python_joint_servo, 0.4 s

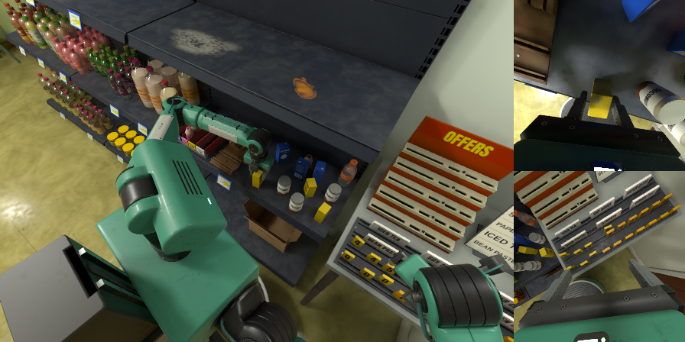R joints 132 85 -80 132 -73 113 -120, 357 -410 372, 41 -9 -91, -21 -98 0, 110. L joints 80 46 -84 121 83 -93 93, 478 170 65, 0 0 -100, 31 -95 0, 46. Torso joints 441. Base. Camera 39 -248 916, 43 41 -81, 71 -70 2
right.servo_j([2.305, 1.484, -1.392, 2.302, -1.273, 1.975, -2.091])
right.gripper.move(0.110)
left.servo_j([1.398, 0.796, -1.466, 2.114, 1.451, -1.618, 1.628])
left.gripper.move(0.046)
torso.move(0.441)
base.move(0.000, 0.000, 0.000)

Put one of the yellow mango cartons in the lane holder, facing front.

left.servo_j([1.397, 0.800, -1.464, 2.119, 1.450, -1.614, 1.629])
left.gripper.move(0.028)
